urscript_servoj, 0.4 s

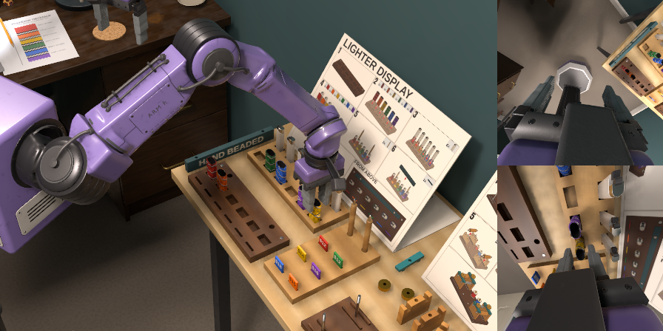R joints 128 20 -21 86 21 -46 -87, 495 -483 70, 0 1 -100, 90 -44 -1, 30. L joints 151 -3 36 84 8 -84 66, 492 16 324, 0 0 -100, 4 -100 0, 94. Torso joints 742. Base. Camera -503 -968 1225, 60 40 -69, 55 -84 0
servoj([2.2268, 0.3418, -0.3704, 1.5068, 0.3655, -0.8035, -1.5192]) # right
rq_move(173) # right
servoj([2.6281, -0.0479, 0.6322, 1.4708, 0.1441, -1.4589, 1.1434]) # left
rq_move(0) # left
set_torso([0.742])
set_base([0.000, 0.000, 0.0000])

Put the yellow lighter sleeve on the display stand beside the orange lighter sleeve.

servoj([2.1792, 0.3561, -0.3516, 1.4895, 0.3574, -0.7598, -1.5339]) # right
servoj([2.6268, -0.0488, 0.6321, 1.4687, 0.1450, -1.4609, 1.1440]) # left
set_base([0.000, 0.000, -0.0002])
